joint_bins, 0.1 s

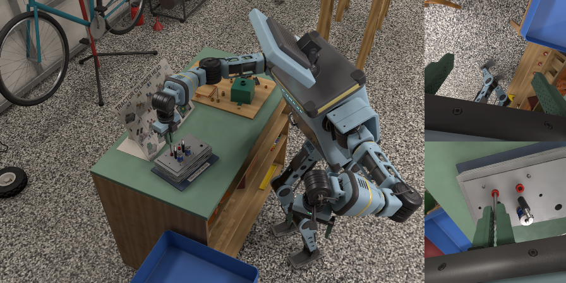R joints 116 13 -81 52 85 -98 101, 646 -133 169, 0 0 -100, -88 -47 0, 5. L joints 96 87 -46 107 97 -115 65, 374 512 257, 0 0 -100, 70 -72 0, 110. Torso joints 425. Base. Camera 897 1117 1399, -24 -67 -70, -93 37 -4

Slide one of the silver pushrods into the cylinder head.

128 128 128 128 128 128 128 1 128 128 128 128 128 128 128 255 128 128 128 128
